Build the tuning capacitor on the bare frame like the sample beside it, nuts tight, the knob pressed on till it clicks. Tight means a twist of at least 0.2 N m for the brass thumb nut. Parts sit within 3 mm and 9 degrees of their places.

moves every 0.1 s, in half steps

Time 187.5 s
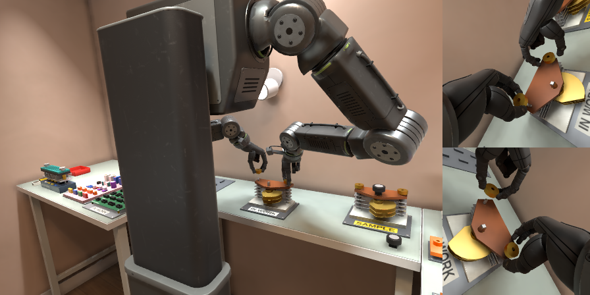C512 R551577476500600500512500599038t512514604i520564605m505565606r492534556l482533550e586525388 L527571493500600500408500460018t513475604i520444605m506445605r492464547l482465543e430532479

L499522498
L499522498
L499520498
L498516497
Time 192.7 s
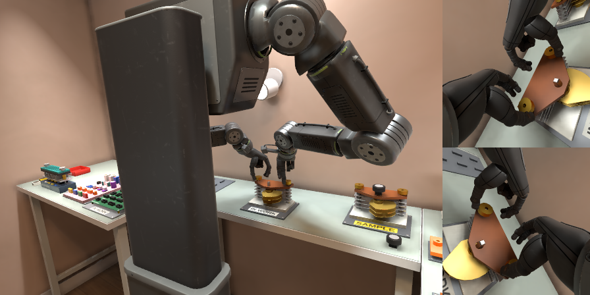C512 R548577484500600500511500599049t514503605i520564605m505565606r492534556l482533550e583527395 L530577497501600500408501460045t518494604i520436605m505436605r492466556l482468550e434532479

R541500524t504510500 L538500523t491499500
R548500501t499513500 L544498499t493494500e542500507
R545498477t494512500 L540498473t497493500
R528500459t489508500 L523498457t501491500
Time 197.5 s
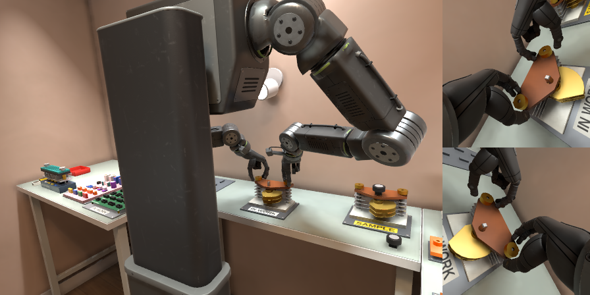C512 R551577476501600500511500599038t512514605i520564605m505565606r492534556l482533550e586526387 L527577493501600500408501460037t513485604i520436605m505436605r492466556l482468550e430532479

R498498497
hold
L497500499
R497500499
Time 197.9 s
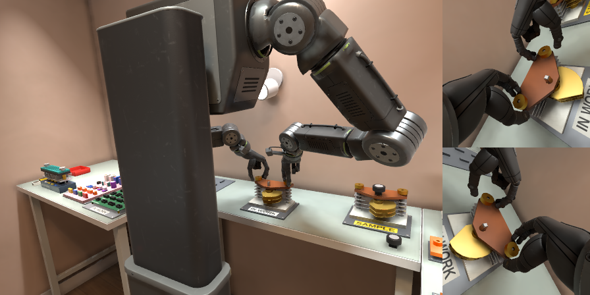C512 R551577476501600500511500599038t512514605i520564605m505565606r492534556l482533550e586526387 L527577493500600500408500460037t513485604i520436605m505436605r492466556l482468550e430532479

R497500499 L498500501
hold
L497500499
R497498499
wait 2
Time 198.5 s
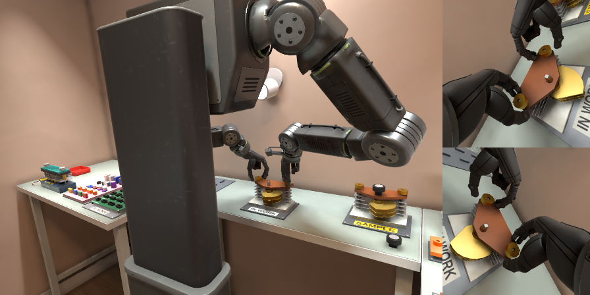C512 R550577476501600500511500599038t512514605i520564605m505565606r492534556l482533550e585526388 L527578493500600500408500460037t513485604i520436605m505436605r492466556l482468550e430532479

R500502500500464500500t501501500i499499500m500499500 L501500497500496500500t499499500i499500500
R500504500500426500500 L503500498500490500500t500494500i499502500m500502500r500500499
R502504499500398500500 L503500498500486500500t499500500i499500500m499500500r500501500
R502500499498388501500 L502500499500486500500t500501500i500501500m500501500
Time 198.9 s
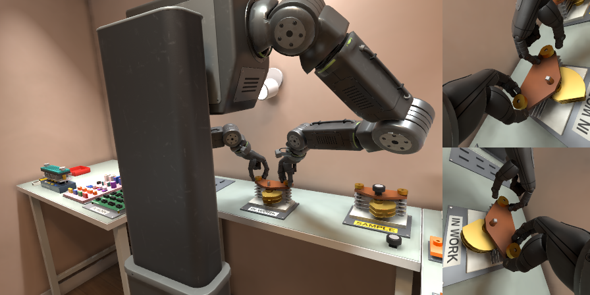C512 R550578476501600499472501596036t513515605i520564605m505564606r492534556l482533550e591520390 L527578493500600500410500456034t513483604i519437605m505437605r492466555l482468550e431533478

R503498498499386503500 L502500499500486500500
R502496499499386503500 L499500498500486500500t500501500
R502496499501386502500 L499500498500484500500r500499500
R500496500501386502500i501499500 L497498499500484500500
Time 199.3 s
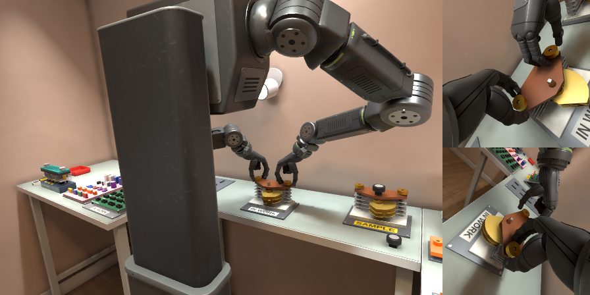C512 R551578476502600500420502560036t513515605i519564605m505563605r492534556l482533550e599508400 L528578493500600500415500448035t513485604i520437605m505437605r492466556l482468550e432534475

R499496498499384503500 L497498499500486500500
R497496499499390503500t500504500i500497500m500497500 L499498498500486500500t500498500i500502500m500502500
R496496500499420503500t500509500i500492500m500491500 Lt500492500i500508500m500508500
R496496500499454503500t500513500i500488500m500487500 Lt500489500i500511500m500512500
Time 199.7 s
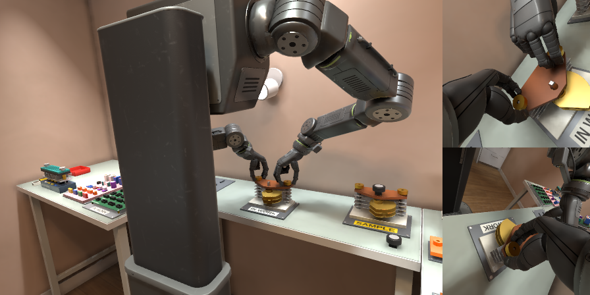C512 R550578476500600500400500508025t513520605i520558605m505558606r492534556l482533550e597507411 L528578493500600500418500442027t513481604i520442605m505442605r492466556l482468550e433536473

Rt500505499i500497500m500497499 Lt500489500i500510500
Rt501518494i499493497m500494496r500500498l500500499 Lt500497499i500500499m500500499
Rt503532485i498487494m499487492l500500498 Lt502481493i499505497m499506496r500500498l501499498
Rt505540478i497481492m499481490r500500497 Lt504467484i498513494m499513492
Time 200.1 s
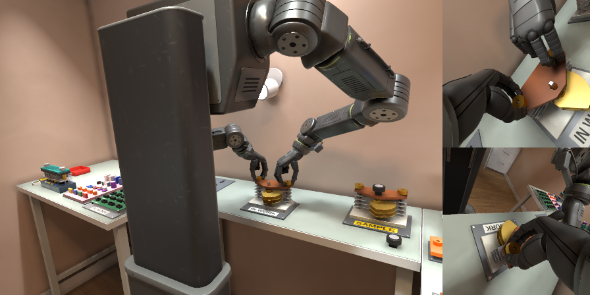C512 R551578476500600500400500504018t513524604i520554604m505555604r492534554l482533549e596507413 L528578493500600500419500442019t512478604i520446604m505445604r492466555l482467549e433536473

Rt505538479m499482491l501500498 Lt505462479i498517493m499517491r500500497
R497496499502502499500t505538479i497481493m499480491r500500498l501501498 L498498501502502499500t505464481l500500498
R500496500502512499500r500500498 L497496499502512499500t505462480i497518494m499519491r500500498
R500498500500528500500r500500498l500500498 L496496498502528499500r500500498l500500498
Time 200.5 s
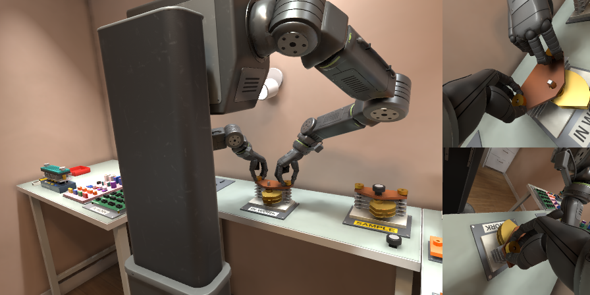C512 R551578476500600500400500505016t513525604i521554605m503553604r492534552l483534547e596507413 L527578493500600500418500443017t513476604i521447604m503446604r492466552l482467547e432536473

R503498498500562500500t505538478i496481492m501483491r500500498l500500498e520494460 L495498496500560500500i496518493r500500498l500500498
R505498497500594500500 L495498496500592500500i496520491m505514493r500500498
R505498497502616499500t505537479i495480492r500500498l500500498 L493498497500614500500
R501498494502624499500 L494498499499624498500t504465480m504516492r500500498l500499498
